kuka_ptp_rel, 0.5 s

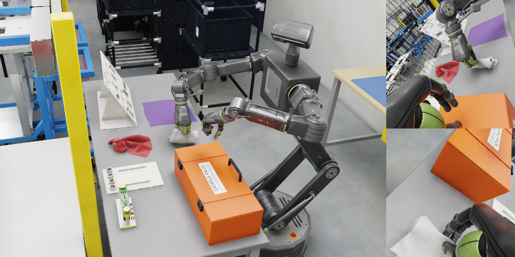R joints 78 11 -70 65 85 -82 -39, 539 5 95, 1 -26 -97, 1 97 -26, 0, tips 16 42 123, 24 58 125, 6 56 124, -10 43 56, -22 42 51. L joints 117 68 -106 101 119 -59 -27, 482 263 239, 5 -7 -100, -58 81 -9, 21, tips 15 -29 125, 23 -65 126, 6 -65 125, -10 -40 66, -22 -39 59. Torso joints 418. Base. Camera 965 1687 1257, -22 -80 -55, -97 25 3

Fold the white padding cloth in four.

R: PTP_REL {A1 0.11, A2 -7.10, A3 -3.35, A4 -7.22, A5 -3.40, A6 0.02, A7 0.43}
L: PTP_REL {A1 0.04, A2 -0.05, A3 -0.01, A4 0.05, A5 -0.05, A6 0.02, A7 0.11}
L: GRIP(21.5)
